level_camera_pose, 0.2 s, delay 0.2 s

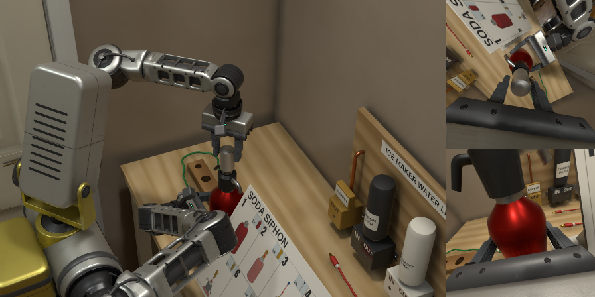R 3 1323 1358, 89 24 39, 40 0 -91, 92. L 2 1142 1359, 0 100 0, -91 0 41, 44. Base. Camera 1450, 0 64 77, 100 1 0
R501831589589524539540500409092 L501786590500600500409500541044 B500500500

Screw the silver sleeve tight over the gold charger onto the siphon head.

R501831589589524539540500408081 L501785590500600500405500470028
